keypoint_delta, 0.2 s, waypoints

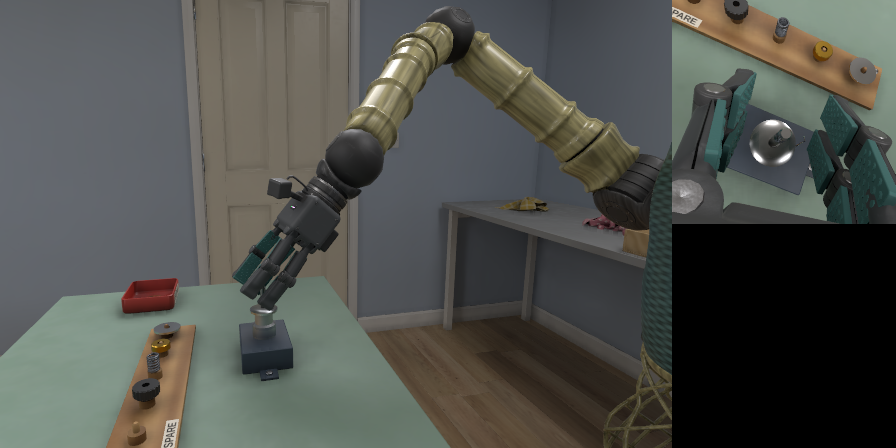R -113 201 586, -61 75 -25, -39 -1 92, 53. Camera 313, 0 19 98, 100 0 0

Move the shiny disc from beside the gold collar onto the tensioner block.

R479479511503502499500502498
